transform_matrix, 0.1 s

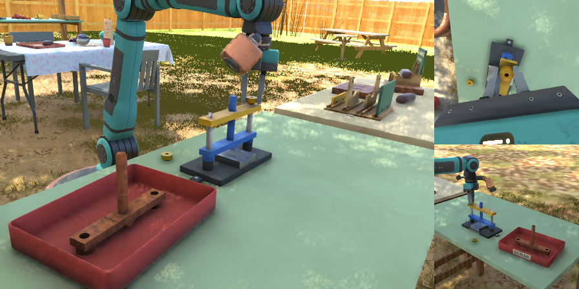R 758 31 157, 0 0 -100, 76 65 0, 28. Base. Camera 1402 -653 372, -70 63 -35, 65 76 6
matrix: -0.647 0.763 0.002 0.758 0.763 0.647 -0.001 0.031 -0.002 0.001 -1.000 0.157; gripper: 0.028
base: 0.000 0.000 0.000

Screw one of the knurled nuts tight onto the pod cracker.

matrix: -0.066 0.998 0.000 0.758 0.998 0.066 -0.003 0.032 -0.003 -0.001 -1.000 0.156; gripper: 0.000
